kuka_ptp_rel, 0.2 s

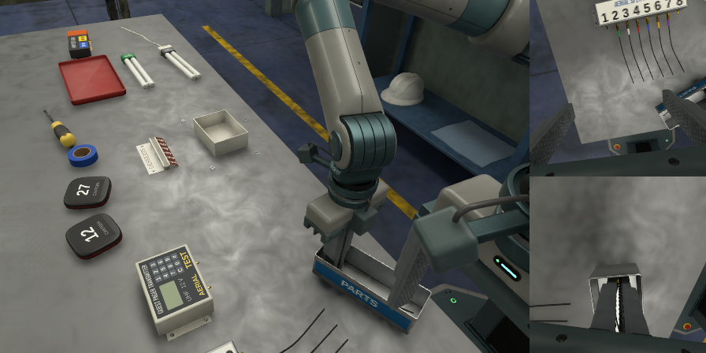R joints 111 31 -126 117 -84 60 -23, 527 -155 17, 0 0 -100, -98 -21 0, 5. L joints 105 26 -86 96 -76 98 -108, 595 94 221, 0 0 -100, 0 -100 0, 128. Torso joints 657. Camera 821 158 569, -33 -68 -66, -91 42 3

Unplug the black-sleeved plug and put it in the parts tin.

R: PTP_REL {A1 0.06, A2 0.13, A3 0.10, A4 0.01, A5 0.15, A6 0.06, A7 -0.16}
R: GRIP(19.9)
